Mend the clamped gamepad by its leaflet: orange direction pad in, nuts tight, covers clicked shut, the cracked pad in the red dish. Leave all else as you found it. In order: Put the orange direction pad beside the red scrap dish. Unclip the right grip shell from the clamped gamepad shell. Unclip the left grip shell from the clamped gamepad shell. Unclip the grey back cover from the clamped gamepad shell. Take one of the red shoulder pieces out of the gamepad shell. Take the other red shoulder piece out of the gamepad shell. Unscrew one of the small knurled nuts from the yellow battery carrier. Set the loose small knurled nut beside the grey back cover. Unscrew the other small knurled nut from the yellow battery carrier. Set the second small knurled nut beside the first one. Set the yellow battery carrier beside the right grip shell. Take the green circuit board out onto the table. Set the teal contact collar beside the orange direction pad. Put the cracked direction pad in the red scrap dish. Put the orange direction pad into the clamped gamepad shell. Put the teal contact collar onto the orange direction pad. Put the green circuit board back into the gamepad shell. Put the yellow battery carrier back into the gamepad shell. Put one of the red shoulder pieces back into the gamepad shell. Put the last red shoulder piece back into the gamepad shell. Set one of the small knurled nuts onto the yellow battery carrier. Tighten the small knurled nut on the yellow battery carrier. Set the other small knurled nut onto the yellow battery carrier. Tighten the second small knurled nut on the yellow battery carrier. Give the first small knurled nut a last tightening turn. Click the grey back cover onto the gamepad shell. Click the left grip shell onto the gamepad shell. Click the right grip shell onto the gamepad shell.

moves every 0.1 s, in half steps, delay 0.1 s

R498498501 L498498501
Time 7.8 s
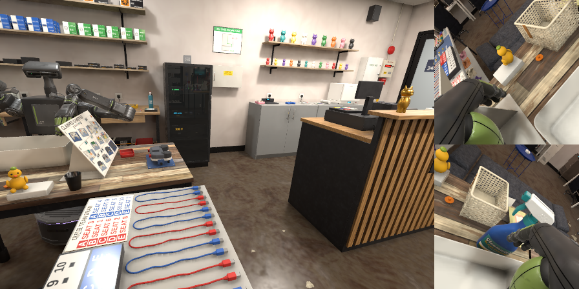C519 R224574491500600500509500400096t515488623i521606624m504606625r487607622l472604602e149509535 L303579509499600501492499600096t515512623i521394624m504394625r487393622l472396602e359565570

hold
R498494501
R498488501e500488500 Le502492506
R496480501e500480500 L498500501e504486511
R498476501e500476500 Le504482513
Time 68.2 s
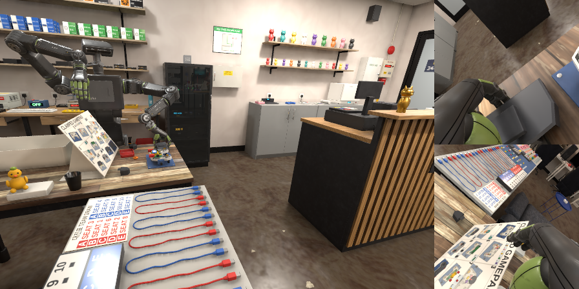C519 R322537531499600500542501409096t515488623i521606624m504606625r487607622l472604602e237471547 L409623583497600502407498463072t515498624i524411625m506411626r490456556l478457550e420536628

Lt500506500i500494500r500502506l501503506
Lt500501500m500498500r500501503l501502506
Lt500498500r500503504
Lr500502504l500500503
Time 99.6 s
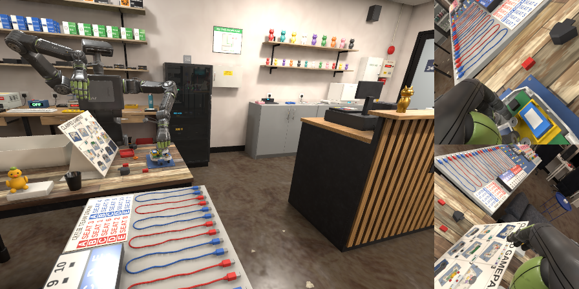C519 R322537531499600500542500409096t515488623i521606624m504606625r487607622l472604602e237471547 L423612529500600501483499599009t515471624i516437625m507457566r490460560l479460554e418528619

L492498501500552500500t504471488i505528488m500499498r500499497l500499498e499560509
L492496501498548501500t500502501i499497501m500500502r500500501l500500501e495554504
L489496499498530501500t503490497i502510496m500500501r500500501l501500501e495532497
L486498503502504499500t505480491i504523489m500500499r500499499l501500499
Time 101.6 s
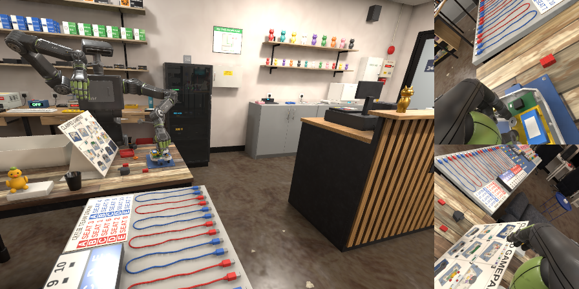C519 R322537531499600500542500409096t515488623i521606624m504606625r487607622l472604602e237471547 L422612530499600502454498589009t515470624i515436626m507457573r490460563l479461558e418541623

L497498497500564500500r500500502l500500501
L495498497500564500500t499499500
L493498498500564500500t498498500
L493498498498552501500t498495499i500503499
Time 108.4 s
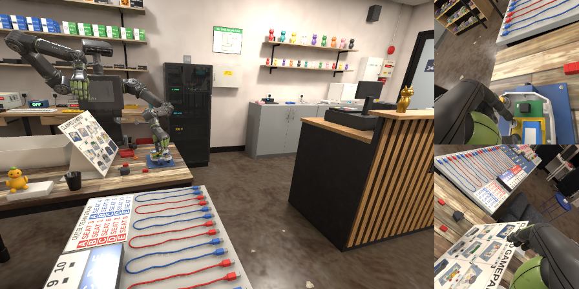C519 R322537531499600500542500409096t515488623i521606624m504606625r487607622l472604602e237471547 L421610530499600501421498561010t515472625i516439625m507457574r490460566l479461560e409564621

L498482501t503473489i505526488m500500498r500500498l501500498
L498486501t502482493i503517493m500500498r500500498
Lt500497500i500501500m500500501r500500501
Lt499509502i498488503m500500502l500500501
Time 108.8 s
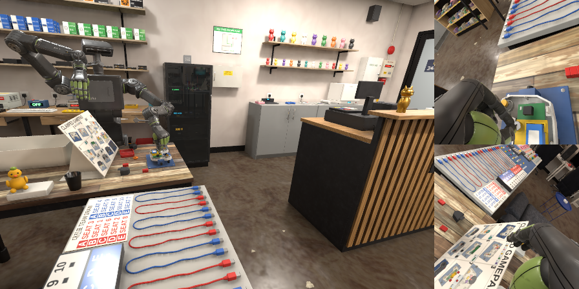C519 R322537531499600500542500409096t515488623i521606624m504606625r487607622l472604602e237471547 L422608530499600501421499561000t516459621i517450622m507457572r491460564l479461558e409564621

Lt499512503i498486504r500500502
Li498488503
Lt500506501l500500501
hold
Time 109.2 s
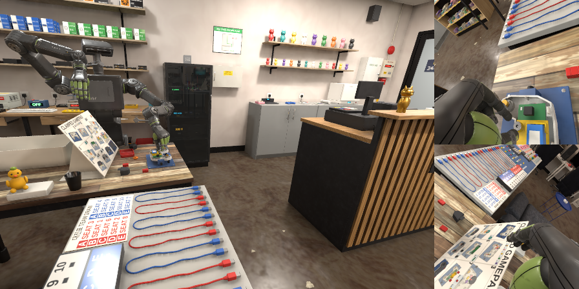C519 R322537531499600500542500409096t515488623i521606624m504606625r487607622l472604602e237471547 L422608530499600501421499561008t515469624i515437626m507456574r491460566l479461559e410564621

L496500499500510500500
L495502497500522500500
L495508497499520498500
L497512499t500500501
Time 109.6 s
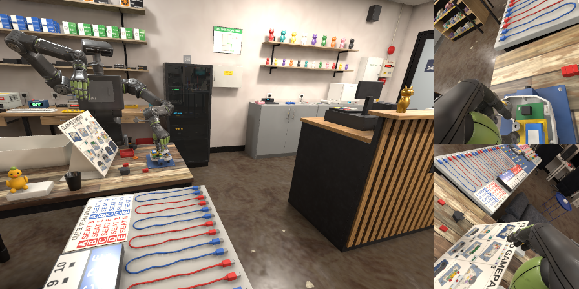C519 R322537531499600500542500409096t515488623i521606624m504606625r487607622l472604602e237471547 L421608529499600501426499567010t515471624i515435626m507456574r491460566l479461560e410563622

L498514501500502500500
L496510501t500499500
L496504501
hold
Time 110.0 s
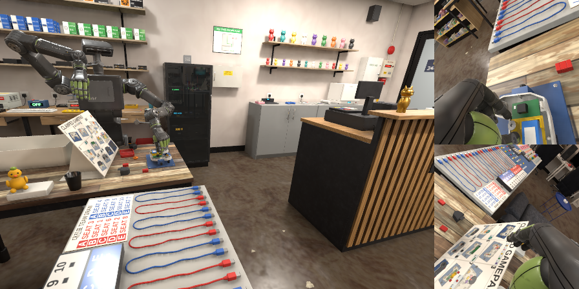C519 R322537531499600500542500409096t515488623i521606624m504606625r487607622l472604602e237471547 L421611529499600501428499570010t515471625i515435626m507456574r491460566l479461560e410564623

L498498501
hold
L498498501500502500500t500501500i500499500
L501498502500528500500
L506498504500564500500
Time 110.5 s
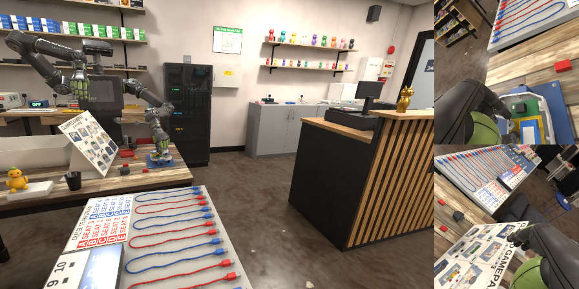C519 R322537531499600500542500409096t515488623i521606624m504606625r487607622l472604602e237471547 L421612529499600501431499572010t515471624i515435626m507456574r491460566l479461560e410564623

L508498504500582500500
L504498501500584500500e518468511
L499496496500582500500t500499500i500503499
L497496497500578500500t500494499i501508498m500500499r499500499l500500499
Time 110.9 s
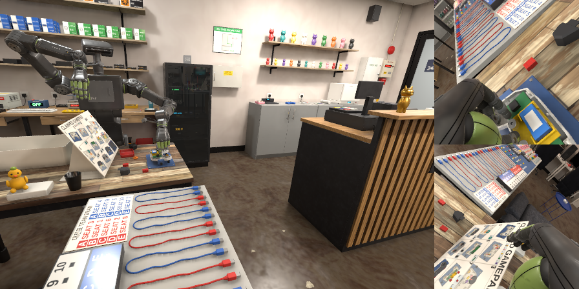C519 R322537531499600500542500409096t515488623i521606624m504606625r487607622l472604602e237471547 L423612529500600502482498598010t515471624i515435626m507456574r491460566l479461560e414560628

L490496495500572500500t501490498i502511497m500500497r500500497l500500497
L493496498500544500500t501487496i502512496r500500497l501500497e496494476
L494496500498510501500t501488496i502511496m500500497r500500497
L495496504500470500500i501509497m500500497r500500497l501499497
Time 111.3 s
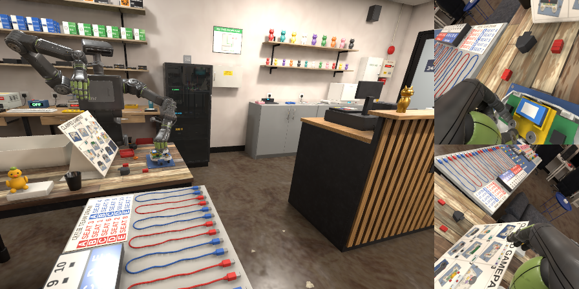C519 R322537531499600500542501409096t515488623i521606624m504606625r487607622l472604602e237471547 L422612528500600501522499598002t515466623i516443624m507456571r490460563l479461557e413558623

L493496504500438500500t502488496m500500497e499518523
L492496503500420500500i502511497m500500497r500500497e485544518
L494496502497410499500i502512496m500500497r500500497l500500498e467566503
L494496502497402499500t504489497m500500497l500500498
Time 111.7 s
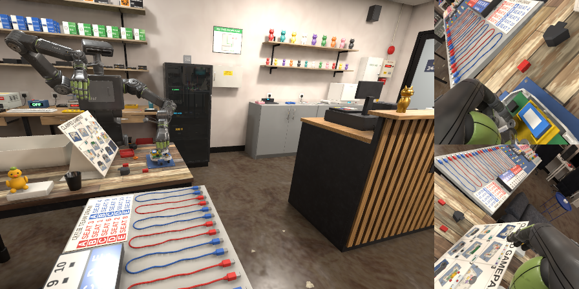C519 R322537531499600500542500409096t515488623i521606624m504606625r487607622l472604602e237471547 L422612529499600502477498597001t513465623i516442624m507456568r491460560l479460554e413561627

L495496504499396498500
L495494504499410498500t503493498i501507497
L496494501497450499500t500499500i500501500m500500501r500500501l500500501
L498496501499500498500t499502500i500498500
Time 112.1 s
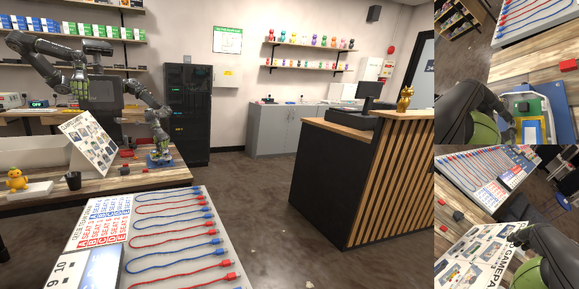C519 R322537531499600500542501409096t515488623i521606624m504606625r487607622l472604602e237471547 L422612530499600501422498563001t514465623i516441624m507456566r491460558l479460553e406570622

L503496501500554500500t500503500i500498500
L504496501500586500500
L504496499500592500500t500501500
L501498496500588500500t501502501i499497501m499500508r499500507l500501506e522468507
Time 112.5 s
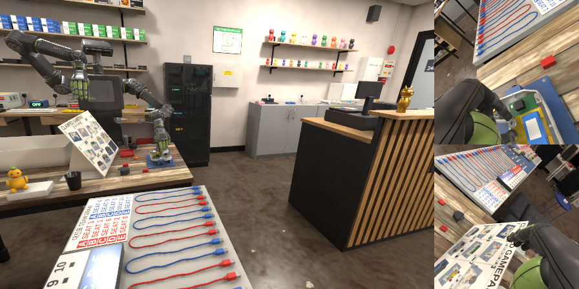C519 R322537531499600500542500409096t515488623i521606624m504606625r487607622l472604602e237471547 L422612530499600502455498589006t513468623i516439625m507456567r491460559l479460554e408568626

L498496494500586500500t502497500i500502500m499500507r499500506
L495494497500586500500t502492498i501507498m500500503r500499503l500500502
L493496498498566501500t502489497i502511497m500500497r500500497l501499497
L493496498t502487496i502511496r500500497l501499497
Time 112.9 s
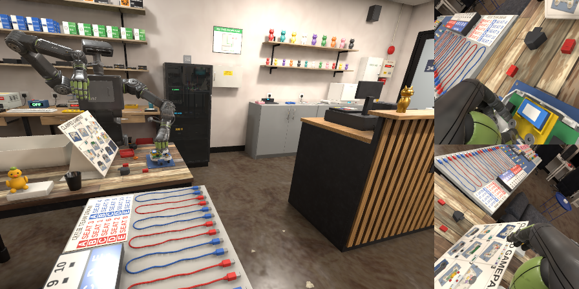C519 R322537531499600500542500409096t515488623i521606624m504606625r487607622l472604602e237471547 L422612529500600502516498599002t515466623i516441624m506456572r490460564l478461558e411563625

L494496500499486498500t502489497i501508497m500500497r500500497l501499498
L492496503499444498500t502488496i501509497m500500497r500500497l500500498e488534521
L493496504498416501500t503487496m500500497l500500498e467566515
L495496504498402501500t504487496i501510497m500500497r500499497l500500498e456568502
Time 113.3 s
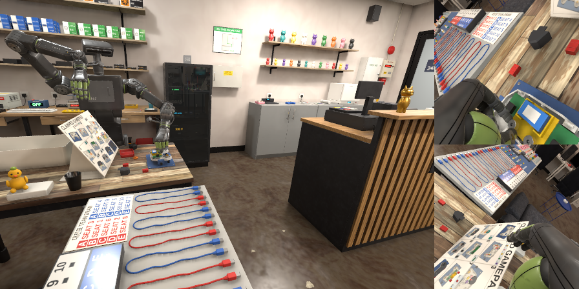C519 R322537531499600500542500409096t515488623i521606624m504606625r487607622l472604602e237471547 L422612529500600501496499600001t513465623i516442624m506456568r490460560l479460554e410565625

L495496504499396498500t505487496i502511496m500500497l500499498
L494494502499392498500i502512496m500500497r500499498l500499498
L496494501497408499500t503493498i501507498m500500499r500500499l500500499
L496494501497450499500t500499500i500501500m500500501r500501501l500501501
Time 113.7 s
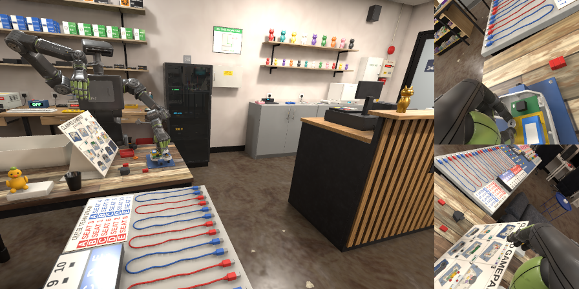C519 R322537531499600500542500409096t515488623i521606624m504606625r487607622l472604602e237471547 L422612530498600502429498571000t513464623i516442625m507456565r490459558l478459552e402576623

L499494503499502498500t500502500i500498500m500500502
L503496501501554497500t500503500i500497500
L504498501502588499500
L504498499500598500500
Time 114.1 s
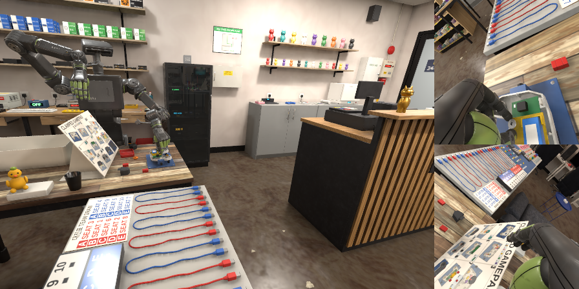C519 R322537531499600500542501409096t515488623i521606624m504606625r487607622l472604602e237471547 L422612530499600502440498580004t512466623i516439625m507456566r490460559l478460553e401577623

L501496496498598501500t503501501m500500508r500500507l501501506e533458510
L496496495500594500500t503496500i500504499m500500507r500499506l501501505
L494494496500586500500t502501501i499500501m500500506r500499506l501500505
L493496498498556501500t501497499i500503499r500499501
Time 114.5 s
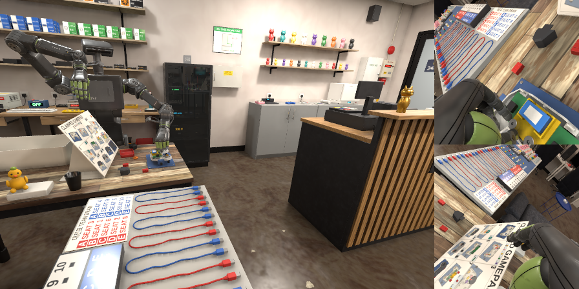C519 R322537531499600500542500409096t515488623i521606624m504606625r487607622l472604602e237471547 L422612529500600502507498600004t515466624i516440624m507456573r490460564l479461558e408569625

L496496499498516501500t501492498i501507498m500500498r500500498l500499499
L494498502500464500500t502485495i502512495m500500497l500500497e487528513
L495496504499422498500t501491497i501506498r500500497e466560518
L495496504497400499500t502490497i501507498m500500497r500500497l501500498e459562510
